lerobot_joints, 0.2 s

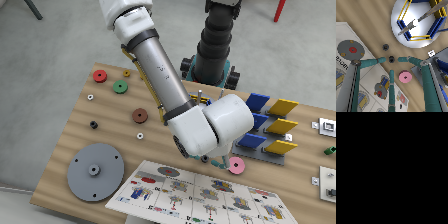R joints 113 0 -128 65 -55 67 109, 597 111 58, -1 0 -100, -53 85 1, 42, tips 0 -27 199, 24 14 200, -24 14 200. Torso joints 287. Camera 782 75 738, -37 -17 -91, -35 94 -3
{"j1.pos": 113.0, "j2.pos": -0.2, "j3.pos": -127.6, "j4.pos": 64.8, "j5.pos": -54.8, "j6.pos": 66.9, "j7.pos": 109.3, "grip.pos": 24, "thumb_x.pos": 0.0, "thumb_y.pos": -27.0, "thumb_z.pos": 199.5, "index_x.pos": 23.6, "index_y.pos": 13.9, "index_z.pos": 199.6, "middle_x.pos": -23.6, "middle_y.pos": 13.9, "middle_z.pos": 199.6, "t1.pos": 287.5}

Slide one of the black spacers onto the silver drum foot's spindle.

{"j1.pos": 112.7, "j2.pos": -0.3, "j3.pos": -127.8, "j4.pos": 65.0, "j5.pos": -55.2, "j6.pos": 66.3, "j7.pos": 109.6, "grip.pos": 24, "thumb_x.pos": 0.0, "thumb_y.pos": -27.1, "thumb_z.pos": 199.5, "index_x.pos": 23.8, "index_y.pos": 14.1, "index_z.pos": 199.8, "middle_x.pos": -23.8, "middle_y.pos": 14.1, "middle_z.pos": 199.8, "t1.pos": 287.6}
